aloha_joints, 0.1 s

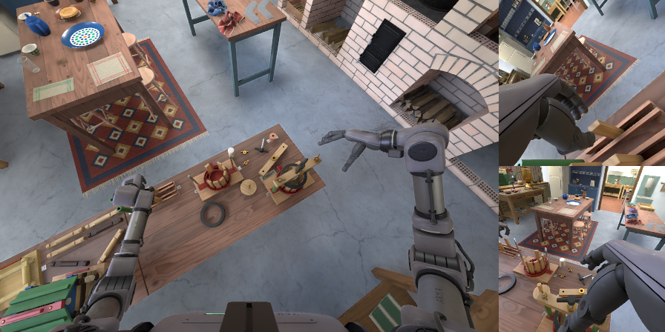R joints 16 47 116 84 -86 9, 461 -291 458, -26 42 -87, 86 52 0, 96, tips 15 -12 123, 26 105 124, 5 106 125, -16 106 122, -40 102 103. L joints -5 28 80 0 -48 34, 425 540 148, -7 15 -99, -89 -46 0, 30, tips 15 -25 124, 23 -71 125, 5 -68 125, -11 -40 66, -27 -37 59. Torso joints 694. Base. Head 0 69. Camera 216 0 981, 36 0 -93, 0 -100 0
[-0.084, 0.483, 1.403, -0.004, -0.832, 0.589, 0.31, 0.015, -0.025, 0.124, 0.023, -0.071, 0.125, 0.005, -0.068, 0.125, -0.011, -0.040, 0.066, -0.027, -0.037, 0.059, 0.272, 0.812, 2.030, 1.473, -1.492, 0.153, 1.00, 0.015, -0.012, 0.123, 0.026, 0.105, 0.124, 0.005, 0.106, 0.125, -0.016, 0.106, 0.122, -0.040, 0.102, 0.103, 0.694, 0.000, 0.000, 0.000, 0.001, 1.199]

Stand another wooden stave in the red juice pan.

[-0.071, 0.466, 1.364, -0.032, -0.811, 0.597, 0.31, 0.015, -0.025, 0.125, 0.023, -0.069, 0.125, 0.005, -0.069, 0.125, -0.011, -0.040, 0.067, -0.027, -0.038, 0.059, 0.271, 0.812, 2.030, 1.473, -1.493, 0.154, 1.00, 0.015, -0.012, 0.123, 0.026, 0.105, 0.124, 0.005, 0.106, 0.125, -0.016, 0.106, 0.122, -0.040, 0.102, 0.103, 0.694, 0.000, 0.000, 0.000, 0.001, 1.199]
